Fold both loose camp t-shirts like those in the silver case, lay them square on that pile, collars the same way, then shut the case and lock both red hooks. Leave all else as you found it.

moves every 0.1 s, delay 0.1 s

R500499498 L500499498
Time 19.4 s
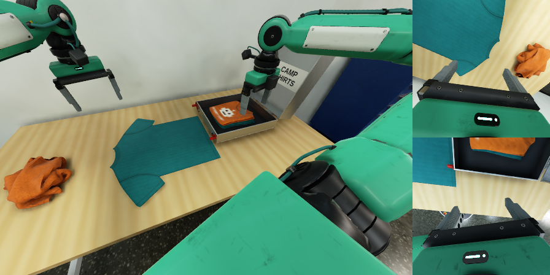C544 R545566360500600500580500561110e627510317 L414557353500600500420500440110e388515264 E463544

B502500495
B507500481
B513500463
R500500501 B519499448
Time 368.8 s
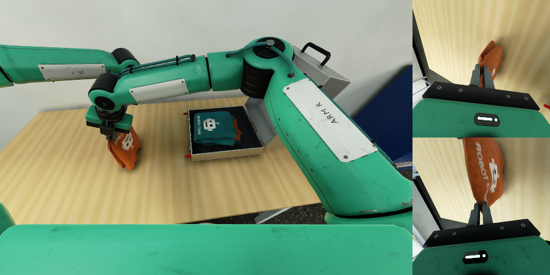C550 R417595330453588503588546511007e534530329 L413594365454588490588547510007e374522305 E500550

R522521501500500500500 L522520501
R521521501500500498500e514507505 L521520501500500498500
R521520501500500497500e511504504 L521520501e509516513
R522519501500500497500 L522520501501500497500
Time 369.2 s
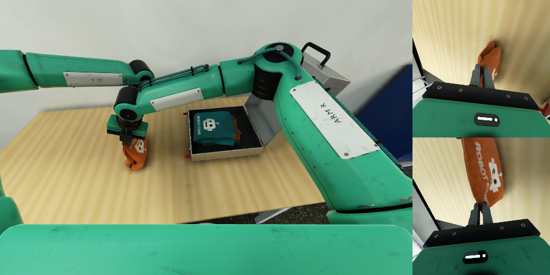C550 R426604331454589503588546511007e542533332 L422603366455589490588546510007e380525311 E500550

R523519502500500497500 L522520501501500497500
R523519502501500496500 L523519502501500496500
R522520501501500496500 L523519502501500496500
R522519501500500496500 L522519501501500496500
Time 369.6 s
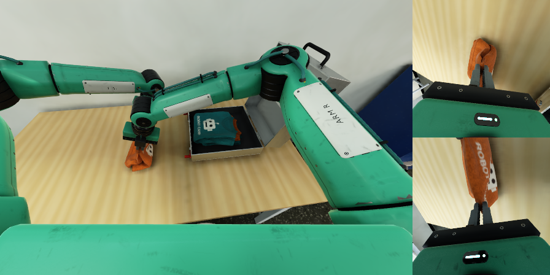C550 R435613332458591504591541511007e547535334 L431612367459591491590541511007e384531316 E500550

R522519501500500496500e509504502 L522519501500500496500
R523519502501500496500 L522519501500500496500
R523519502501500496500 L522519502501500496500
R523519501500500495500 L522519502501500495500
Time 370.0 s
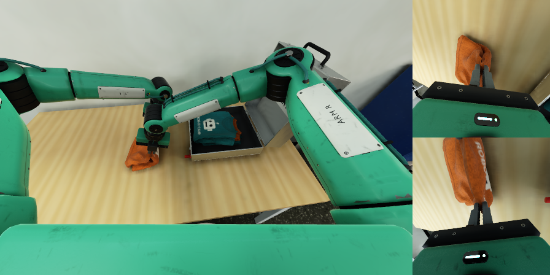C550 R444621333464593505593536511007e551536334 L440621368465593491593536511007e389536321 E500550

R523519501500500495500 L523519502501500495500
R522518502501500495500 L522518501501500495500
R522517501501500495500e505503501 L521517501501500495500
R519515501501500495500e501501500 L519515501501501495500
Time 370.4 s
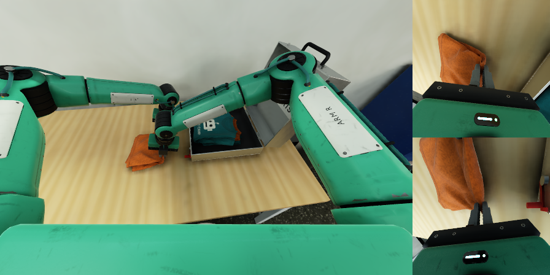C550 R454630334470595505595529511007e555539335 L449629369471595492595529511007e393542324 E500550

R516512501501500495500 L516513501501501496500
R512509500 L512509501501500497500
R509506500500500498500 L509505500501500497500e505504503
R506503500 L505502499e503502502
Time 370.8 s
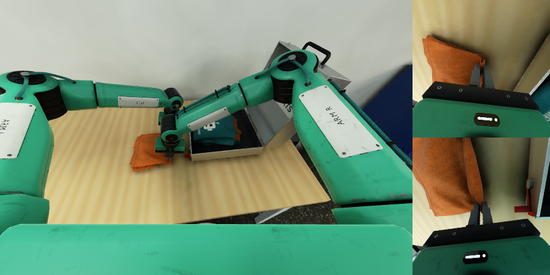C550 R459635335475597506596524512007e556538335 L455634370477597493596524511007e396546326 E500550

R502500499500500499500 L502500499500500499500e502500501
R501499499 Le502501501
hold
hold
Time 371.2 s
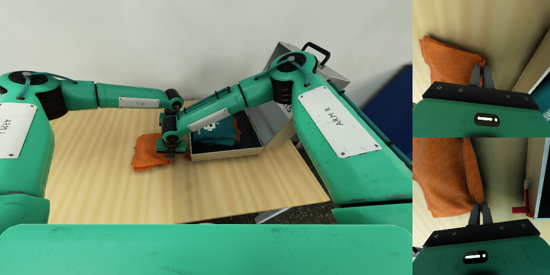C550 R460635335477597506597522512007e556539335 L456635370478597493597523511007e396546326 E500550

hold
R501499499500500500517 L501499499500500500517
hold
hold
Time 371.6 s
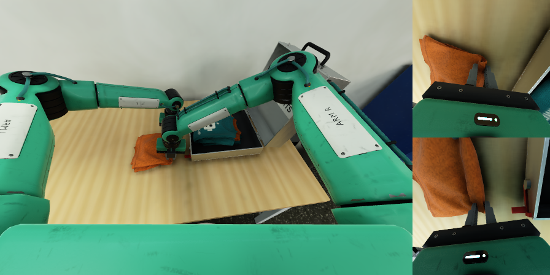C550 R460635335477597506597522512024e556539335 L456635370478597493597523511024e396546326 E500550

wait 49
R502494499 L502494498
R503488499 L504488498500499500500
R505480499 L506480498
R506475499500500500504 L507475500500500500505
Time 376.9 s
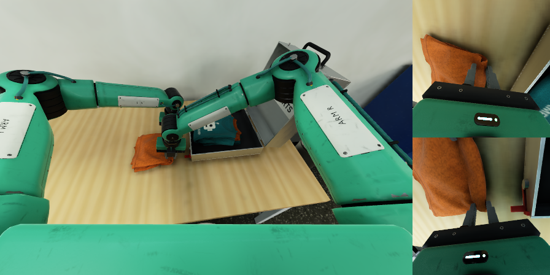C550 R461633335477597506597522512024e557538335 L456633370478597493597522511024e396545326 E500550

R507468502501501496500 L508468503500500496500
R507464505501501491504e494474494 L509465506501500491503
R506465510501501486500 L508466511502501486500
R506470513502501483500 L508470514502502483500
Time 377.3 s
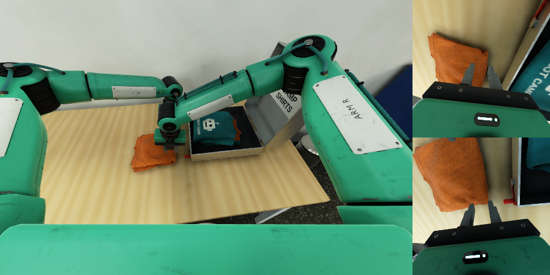C550 R463621336483598507598516511032e558529334 L459621371484599493598516512032e394540324 E500550

R508478514502501482500 L509478516502502482500
R511484515501502483504 L512485518502501483504
R513488516501502483500 L514489519501501483500
R514490518501502483500 L516490520501501483500
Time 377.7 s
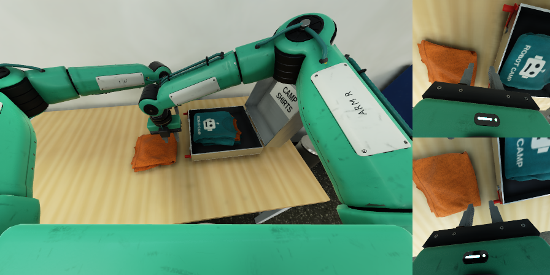C550 R467611343508599509599491509036e549522331 L463611378509599496599491510036e388541321 E500550

R514493517502502483500e474498493 L515493519502502483500
R514495516502502483500e474500493 L515495519502502484500
R515498515501501483500 L517499517502501484500
R516502515501502484500e480516499 L519503516502501484500
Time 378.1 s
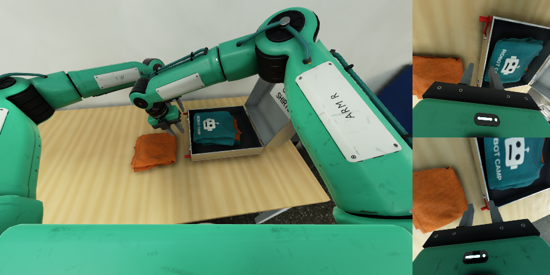C550 R472608351533594511594467506036e539520328 L469608387533594497594467507036e387547321 E500550

R516507513501502485500e485523502 L518508514501502485500
R514510510501502487500e486523502 L516509512501502487500
R511508507501501490500 L513508508501501490500
R508506504501501493500 L509506505501501493500
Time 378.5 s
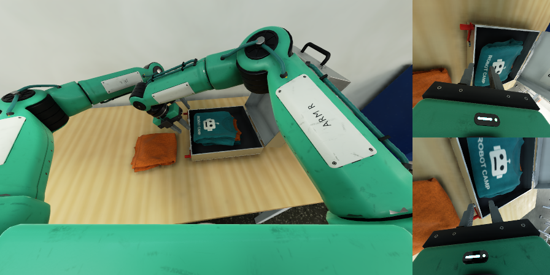C550 R478611357553584511585447503036e532527328 L477611394553585497585447504036e389557322 E500550

L505503501501501496500
R502500500500500499500
L501499499
hold
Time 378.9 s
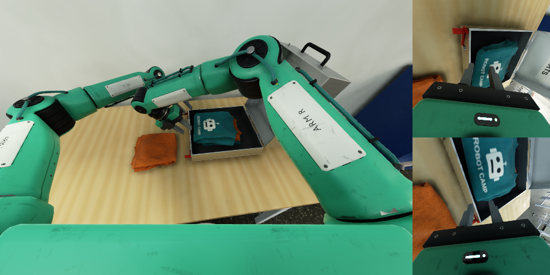C550 R480613358558581511581441502036e530530327 L479613395558581497581442502036e390560323 E500550

L501499499
R503501499500500501500 L503500499
R505502500501500502500 L505501500499500502500
R506503500501499503500 L506502500
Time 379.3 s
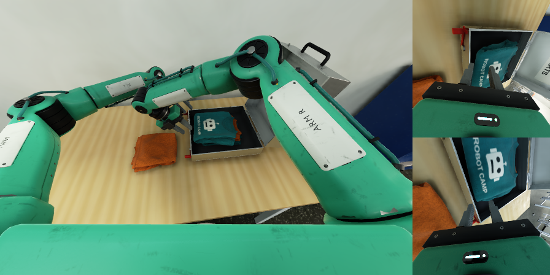C550 R481614358558581510581442503036e530530328 L479614395558581497581442502036e391560323 E500550

R505503500500499503500 L506502500500499502500
R505502500500500503500 L505502500501499502500
R504502499500500503500 L505502500500500502500
R505502500 L505502500500500502500
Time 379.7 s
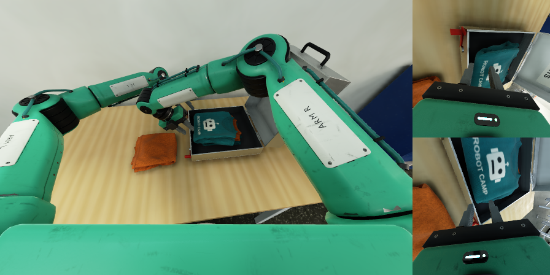C550 R482615359554583511584445503036e534529329 L481615396556583497583444503036e393560324 E500550

R506503500500499502500 L505502500500500502500
R505504500500499503500 L505502500
R504503500 L505503499500499502500
R505503500501500502500 L504504499
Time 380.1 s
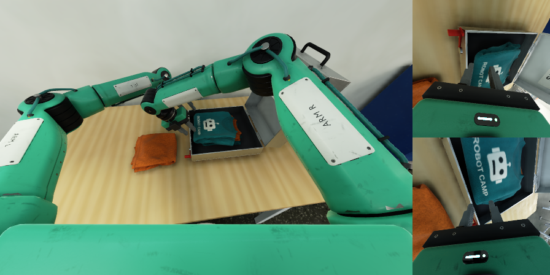C550 R484617359551585512586448504036e537529330 L483616396554584497584446504036e395560325 E500550

R505504500501500502500 L504503500500500501500
R505503500500500502500 L505503500500500501500
R505503500500499502500 L505503500500500502500
R505504499 L505503500
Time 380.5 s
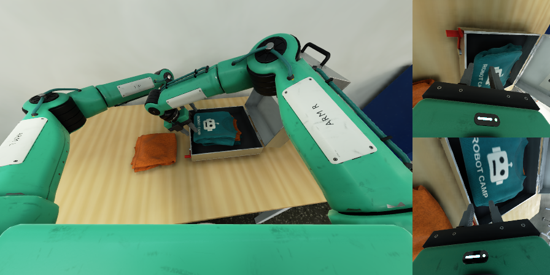C550 R486619360549586512587450504036e540530331 L485618397552585497585448504036e397560326 E500550

R504504499500500501500 L504503499
R504504500500500501500 L504503499500500501500
R504504500 L504503499
R504504499500500501497 L505503500500500501497
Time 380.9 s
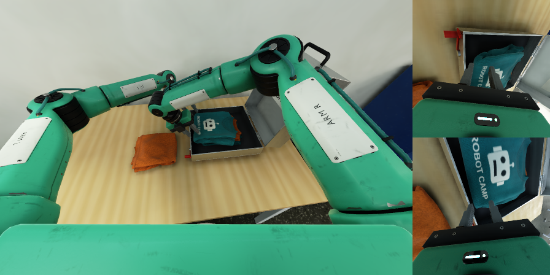C550 R487621360547587513588452504036e542530331 L486620397551586497586449504036e399560327 E500550

R504504499500500501497 L504504500
R504504499e500501500 L503504499
R503504499 L503505499
R503504499 L503504499
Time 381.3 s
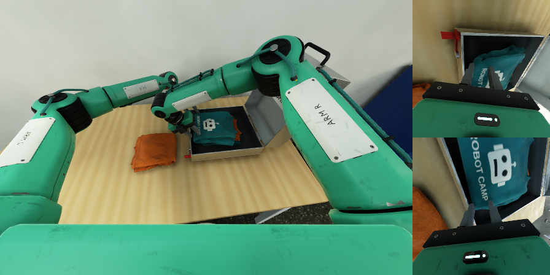C550 R488623360547588513588453504033e543531332 L487622397550586497586450504033e400561328 E500550

R503505499 L503504499
R504504500 L503504499
R504504500 L504504499
R504504499 L504504500
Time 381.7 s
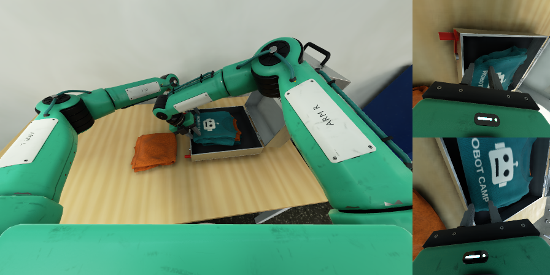C550 R489625360547588513588453504033e543532332 L488624397550586497586450504033e401562328 E500550

R504504499 L503504500
R503504500 L503504499
R504504500 L504504499
R505504500 L505504499
